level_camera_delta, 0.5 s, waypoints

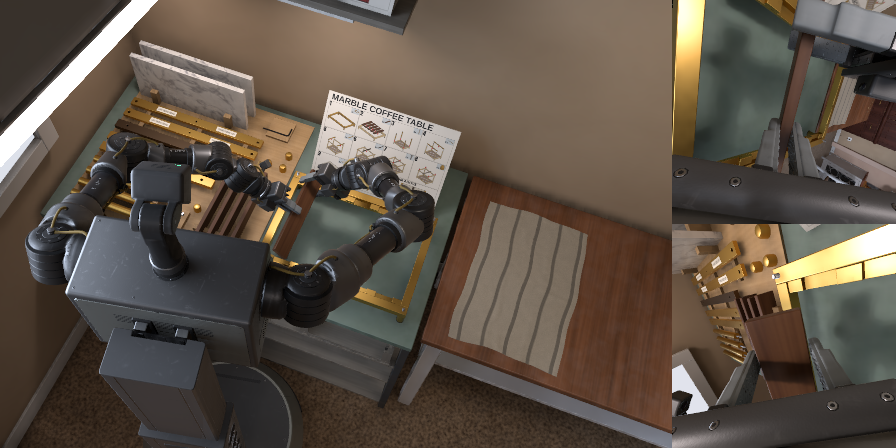R 17 1689 1075, -66 71 25, 66 70 -26, 56. L -28 1674 983, 71 70 -9, 66 -71 -24, 11. Base. Camera 1849, 5 87 49, 100 -5 0

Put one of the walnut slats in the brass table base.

R500500500500500500484 L500500500500500500519 B500500500
